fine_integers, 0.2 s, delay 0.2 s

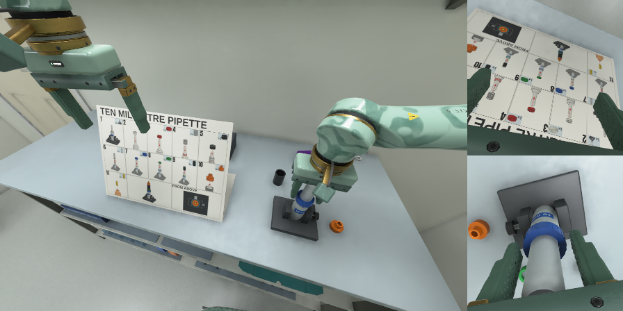R 415 -155 131, 0 0 -100, 17 99 0, 52. L 413 261 320, 0 0 -100, 1 100 0, 110. Base. Camera 186 9 485, 71 7 -70, 10 -99 0
41518,-15484,13086,2676,31295,-10,5176,41324,26129,32021,-113,-31413,13,11000,0,0,0

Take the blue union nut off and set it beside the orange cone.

41530,-15481,13015,16596,26644,-9,5176,41339,26121,32010,-113,-31411,12,11000,-1,-1,-1
